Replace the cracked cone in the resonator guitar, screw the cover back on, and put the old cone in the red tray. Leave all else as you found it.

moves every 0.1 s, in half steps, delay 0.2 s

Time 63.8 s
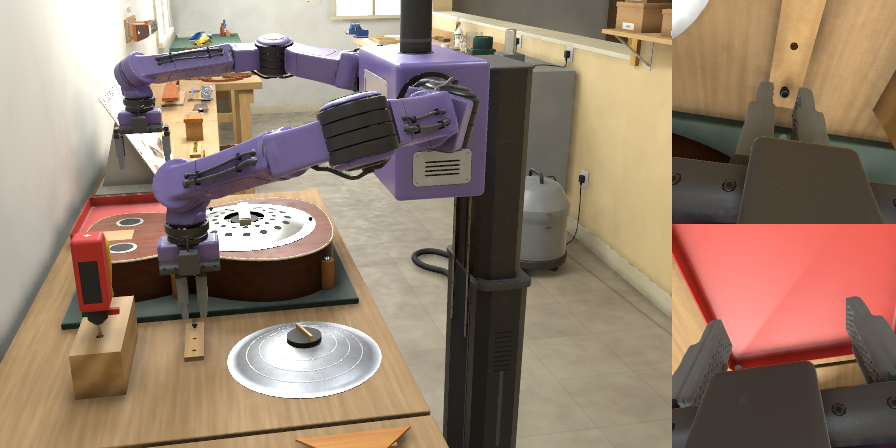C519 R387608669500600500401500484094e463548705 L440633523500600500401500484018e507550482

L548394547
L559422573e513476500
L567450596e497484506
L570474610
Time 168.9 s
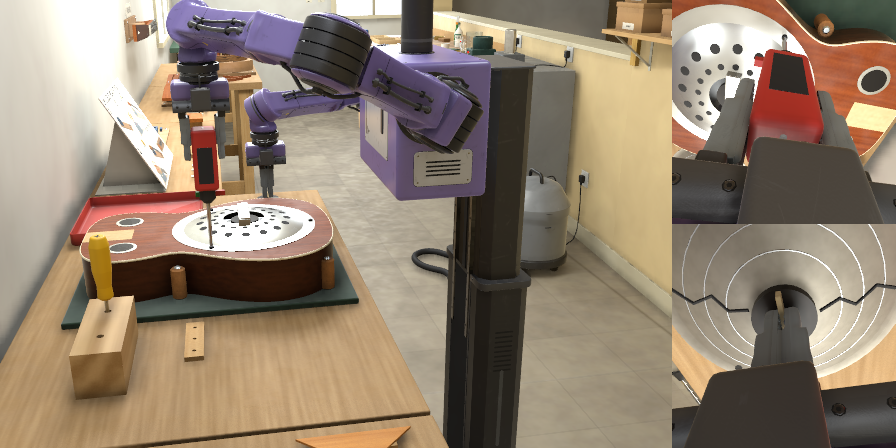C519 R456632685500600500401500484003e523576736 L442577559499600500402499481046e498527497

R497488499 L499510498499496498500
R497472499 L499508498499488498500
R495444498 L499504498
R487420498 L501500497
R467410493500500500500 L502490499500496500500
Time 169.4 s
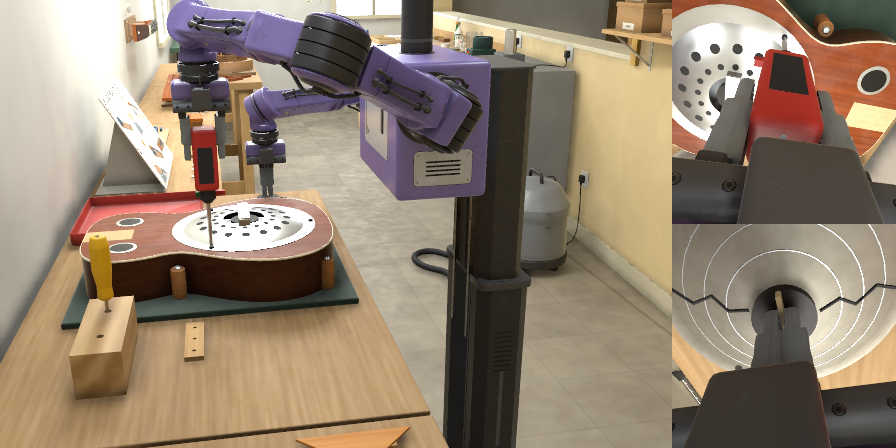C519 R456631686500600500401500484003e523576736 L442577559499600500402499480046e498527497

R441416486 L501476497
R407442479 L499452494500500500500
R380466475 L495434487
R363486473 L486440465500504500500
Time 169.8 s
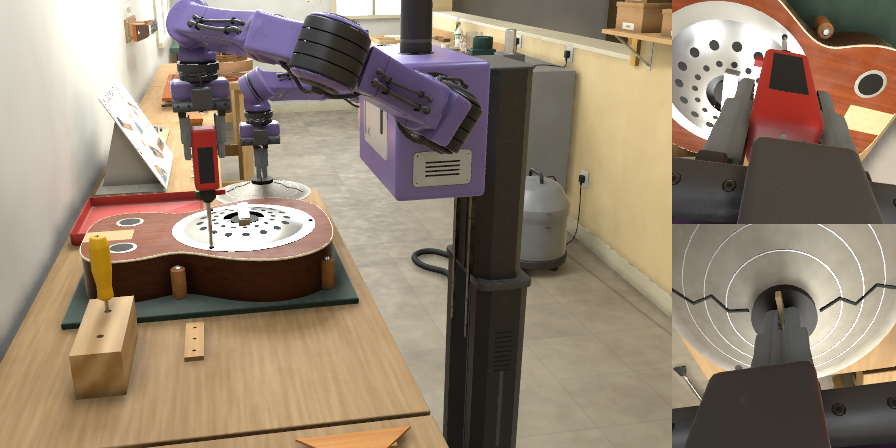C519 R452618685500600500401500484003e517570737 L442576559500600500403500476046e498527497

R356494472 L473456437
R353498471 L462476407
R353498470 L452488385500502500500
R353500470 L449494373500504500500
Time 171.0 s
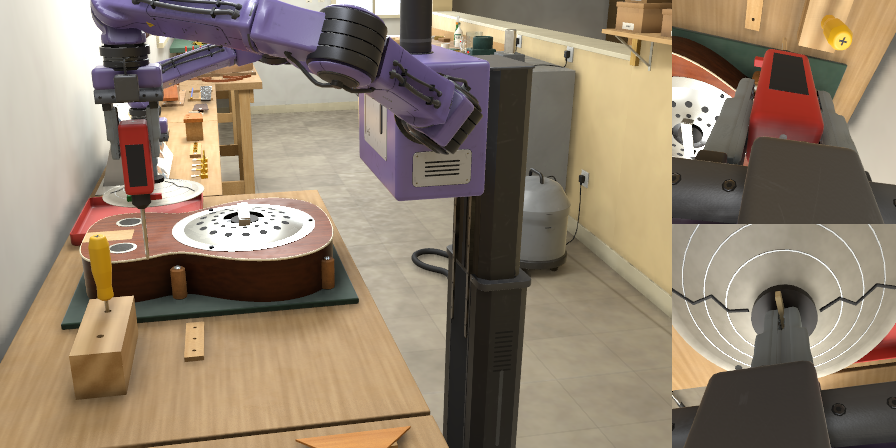C519 R387615671501600500401501484003e463541702 L423566515500600500402500481046e504524493

R493562504 L456522396
R498542505 L468546422
R502528504 L479564448
R501522502 L490564473
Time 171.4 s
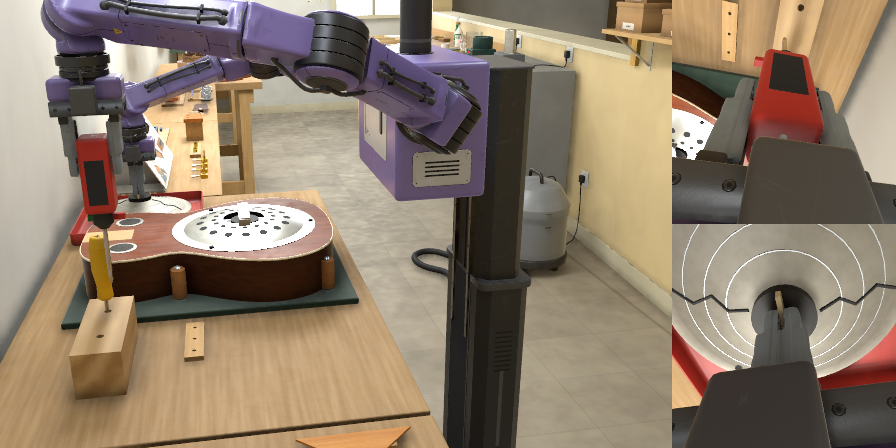C519 R381626670500600500401500484003e458548695 L415567495500600500401500483046e498527497

R503518501 L495552491
R501512502 L500530500
hold
R501502502
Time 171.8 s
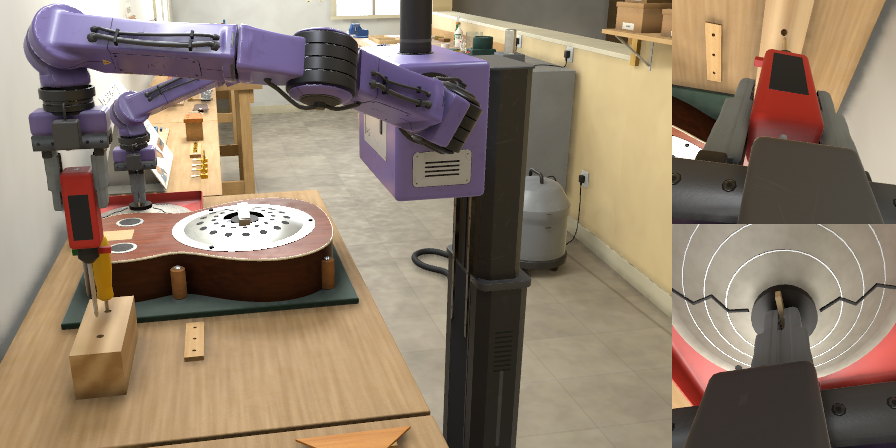C519 R381630670500600500401500484003e457550695 L412577488500600499401500483046e496532496

hold
hold
hold
hold
L501500502
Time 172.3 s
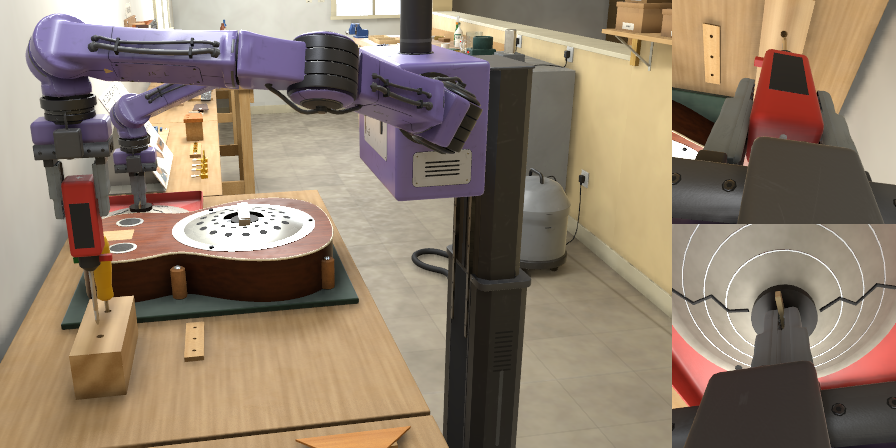C519 R381631670500600500401500484003e457550694 L412579488500600499401500483046e496532496

L503504501
L503508501
L503510501
L502512499
L502512499
L503512501
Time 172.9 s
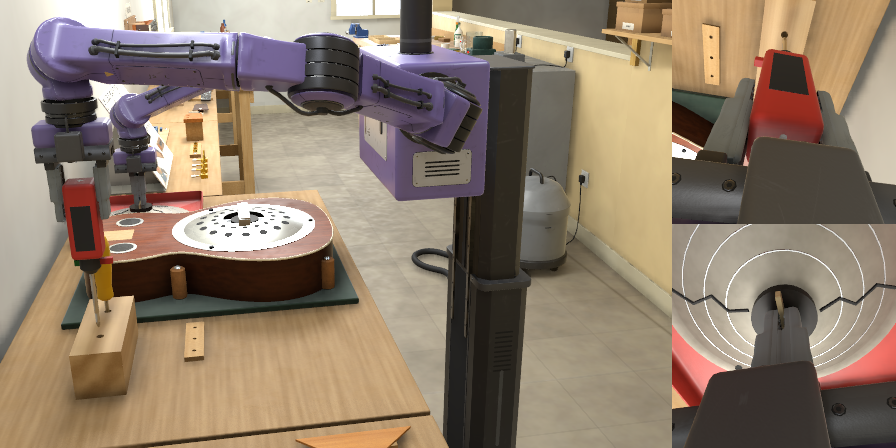C519 R381631670500600500401500484003e457550694 L413580488500600499401499484046e496533495

L503512501
L501512502
L500512500
L500512500
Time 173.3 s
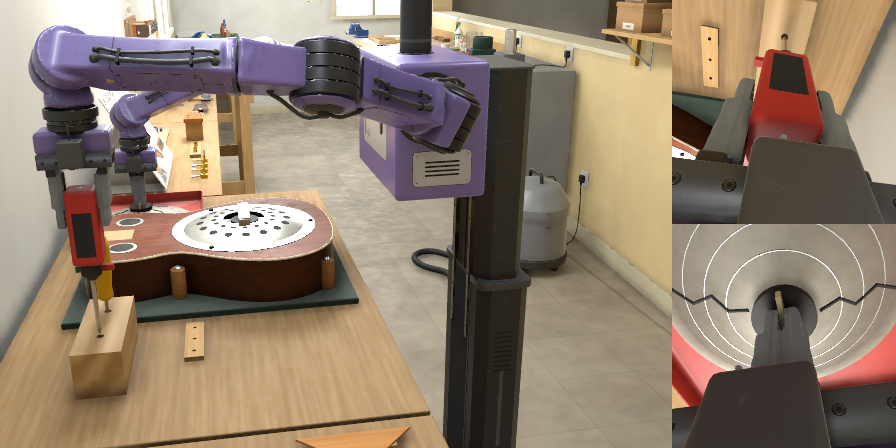C519 R381631670500600500401500484003e457550694 L413583488500600499401500483046e497534494

L501512502
L503510501
hold
hold
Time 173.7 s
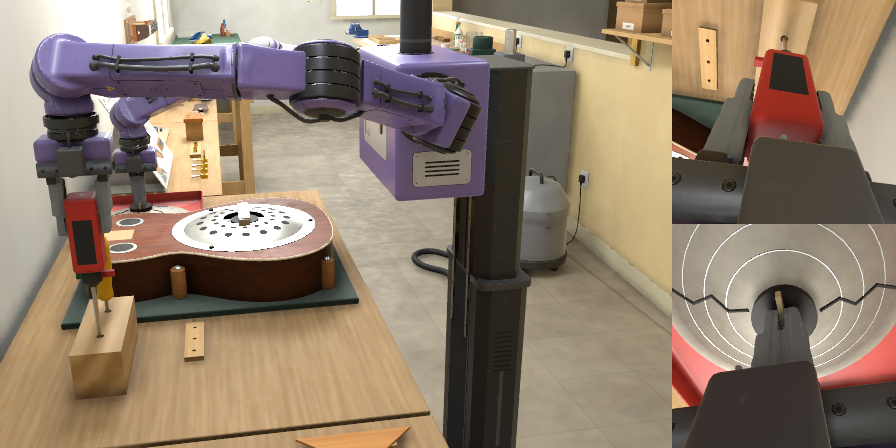C519 R381631670500600500401500484003e457550694 L413585488500600499401499484046e497535494

hold
hold
R501500502500500500533 L500506500
L500516500
L500536500
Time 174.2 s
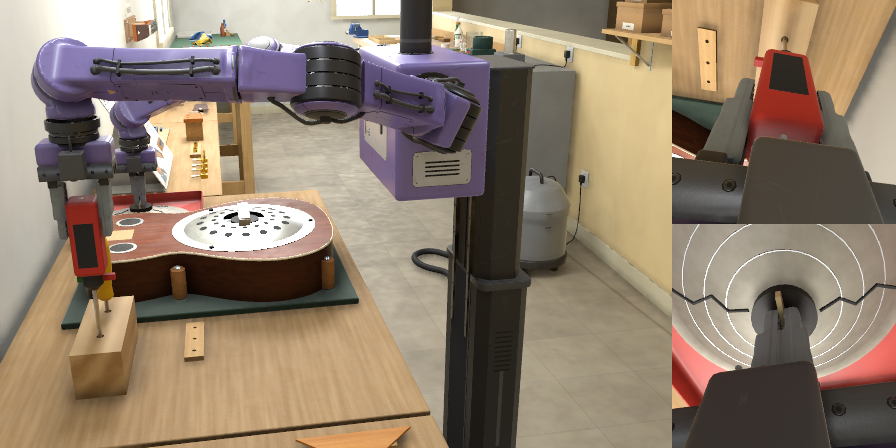C519 R381631670500600500401500484003e457550694 L413586488500600499401499483046e497535493

R502496499 L501550502
R502486499 L501554502
R502470499 L503548501
R505440502 L503538501
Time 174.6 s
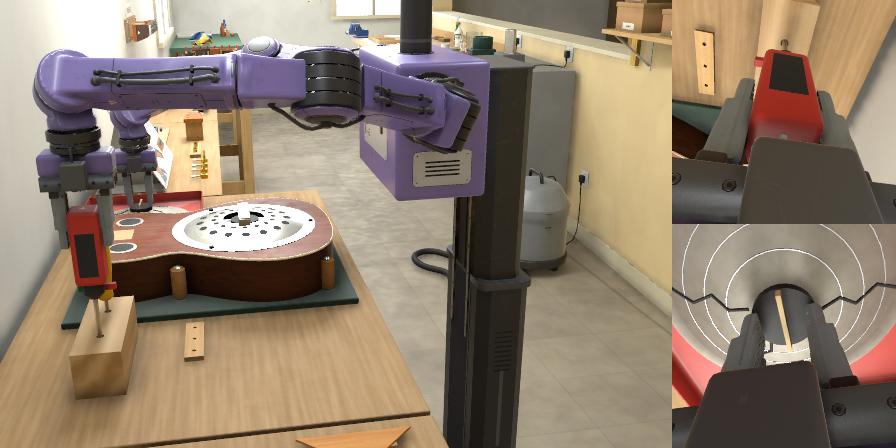C519 R381631670500600500401500484036e457550694 L413591488500600500401499484046e497537493

R511410503 L503528501
R529386507e531444538
R546374510e542440550
R558376510
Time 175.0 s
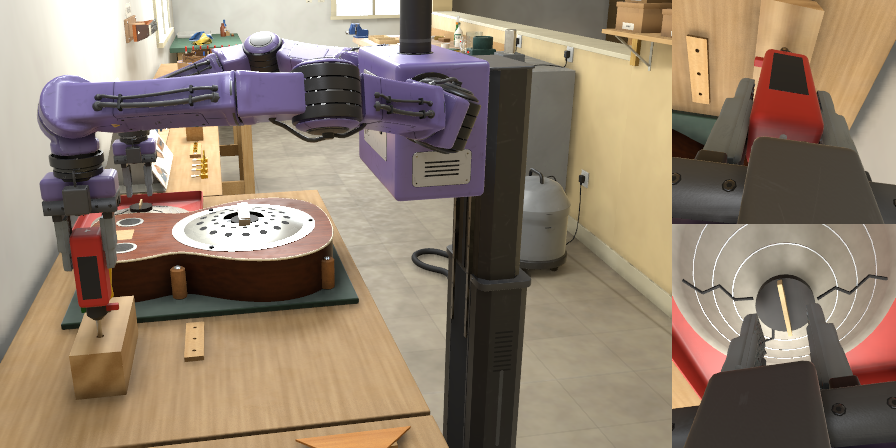C519 R381624670500600500401500484036e458546696 L413599488500600500401500484046e497540491

R558386510
R548412509
R535438506 L500498500
hold
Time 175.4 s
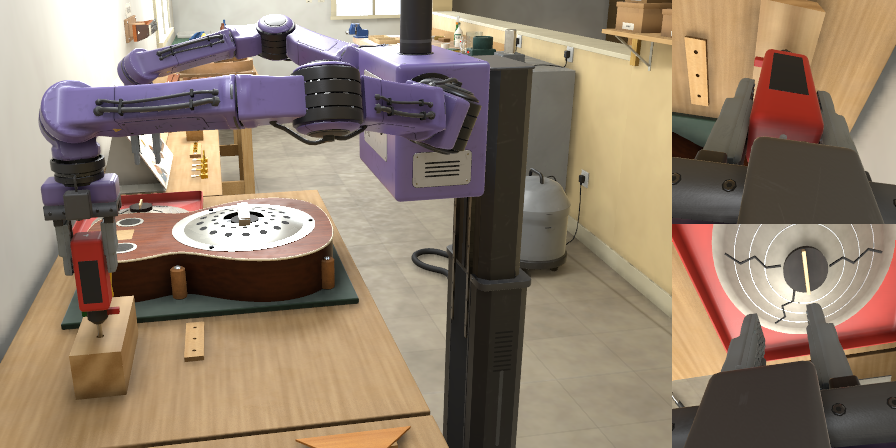C519 R390602672499600500401499484036e467535706 L413600488499600499401499483046e497541491

R510486502
hold
hold
hold
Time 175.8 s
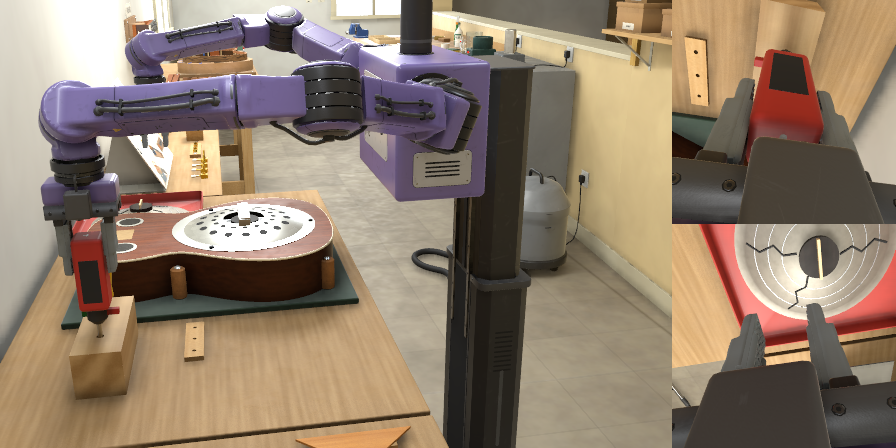C519 R393596672500600500401500485036e469533707 L413600488500600500401499483046e497541491

hold
L503498501500500500529
hold
hold
hold
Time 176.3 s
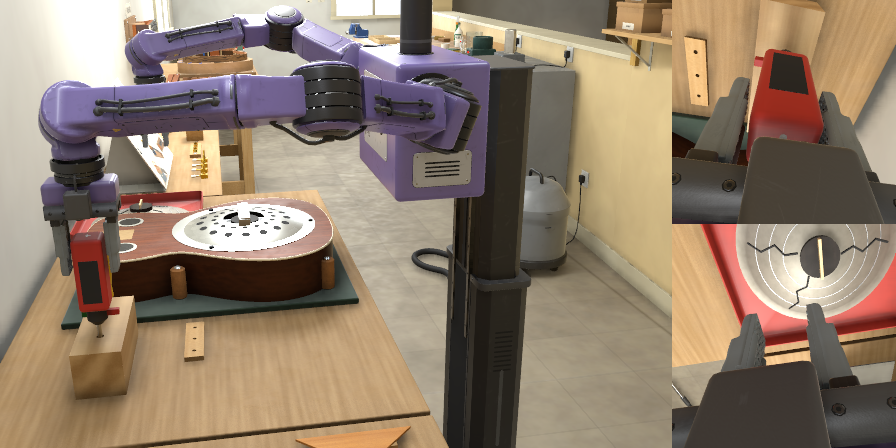C519 R393596672500600500401500484036e469533707 L413599488499600500401499483069e497541491

L499500498
L499488498
L500472500
L501440502
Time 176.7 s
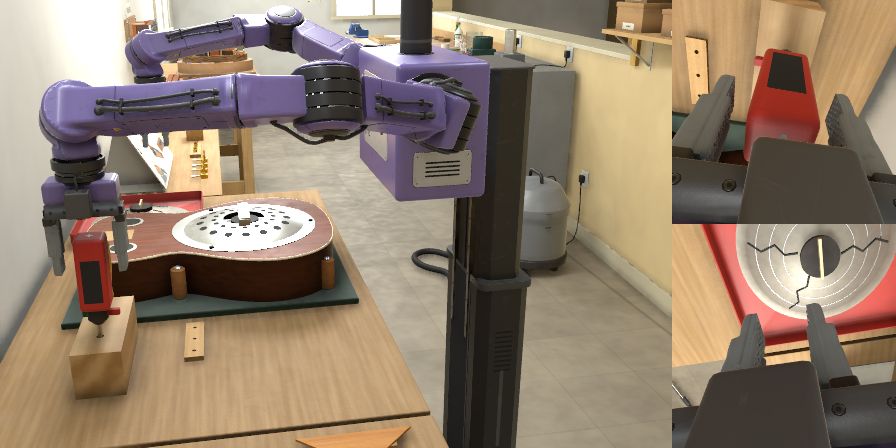C519 R393596672500600500401500484036e469533707 L413599488500600499401499483075e497541491

L503412501
L510392502
L525388505
L558402510
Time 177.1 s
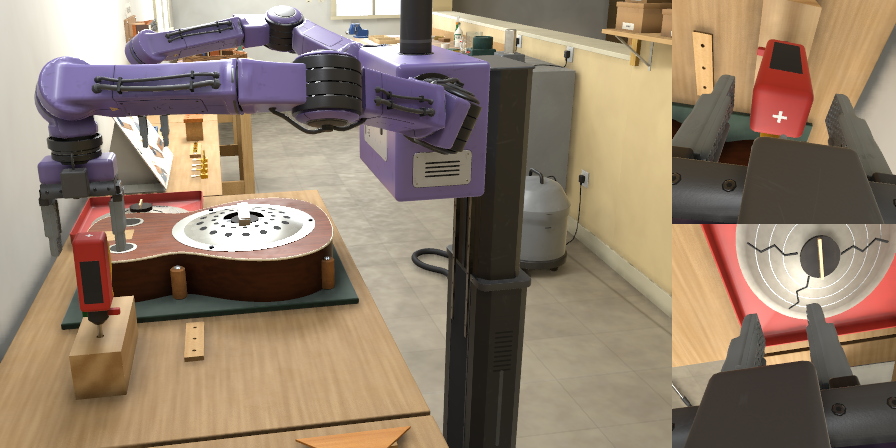C519 R393596672500600500401500484036e469533707 L413590488499600500401499483075e497538492

L589424514
L610446516
L613460517
L594472516
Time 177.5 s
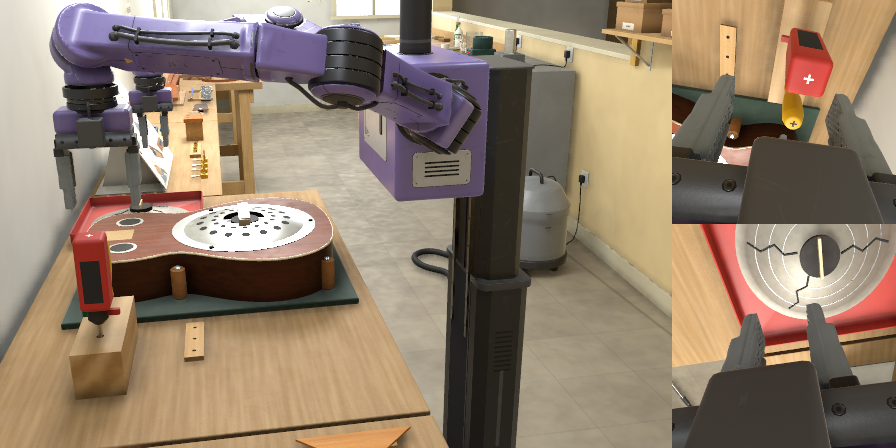C519 R393596672500600500401500484036e469533707 L422575490499600499401499483075e504530490

L566482513
L536490508
hold
L505500502
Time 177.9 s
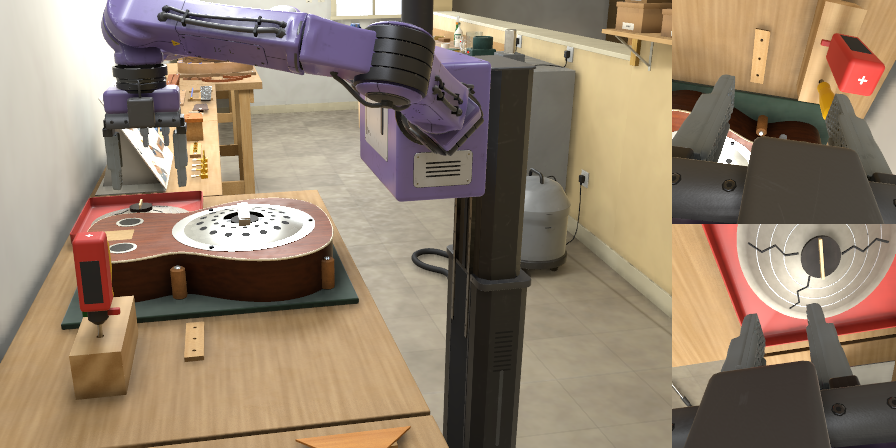C519 R394596672500600500401500484036e469533707 L437570492499600499401499484075e519529482

hold
hold
hold
hold
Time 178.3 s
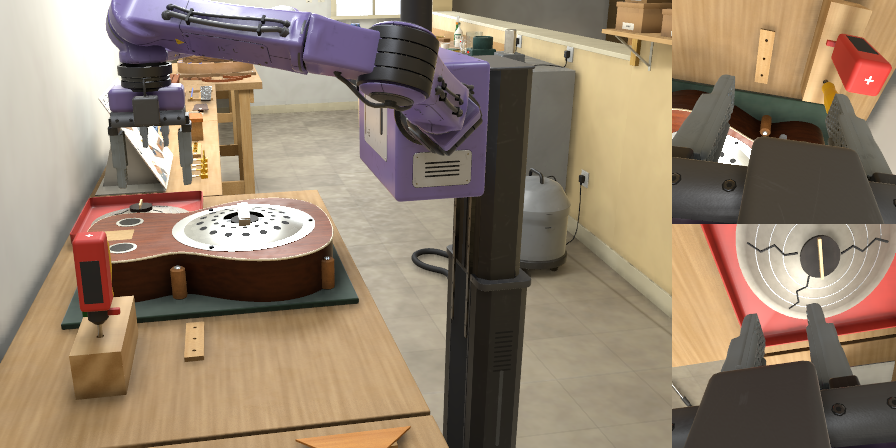C519 R393596672500600500401500484036e469533707 L437570492500600499401499484075e520529482

hold
hold
hold
hold
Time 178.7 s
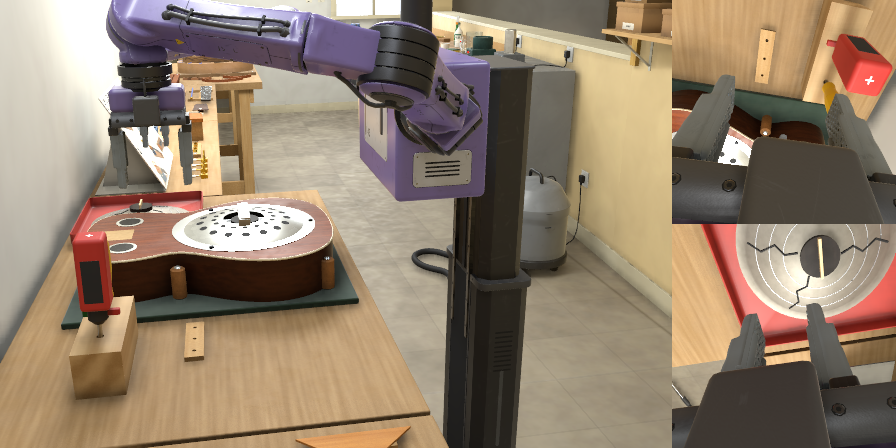C519 R393596672500600500401500484036e469533707 L437570492500600500401500483075e520529482

hold
hold
hold
hold
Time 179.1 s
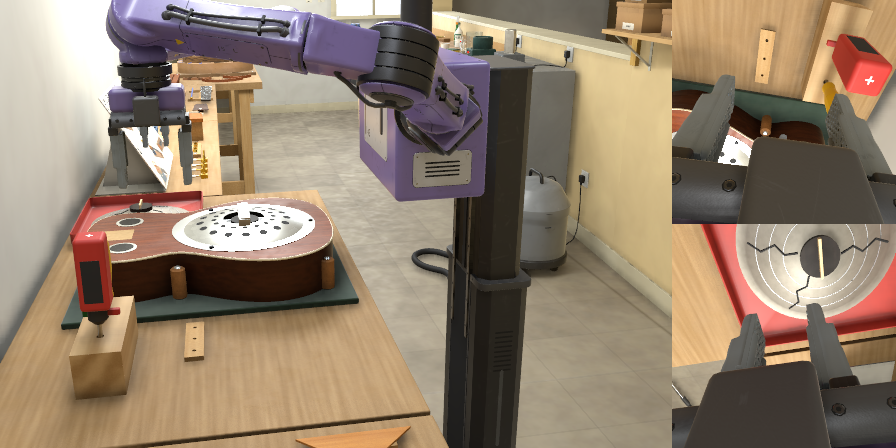C519 R393596672500600500401500484036e469533707 L437570492500600500401500483075e520529482

done
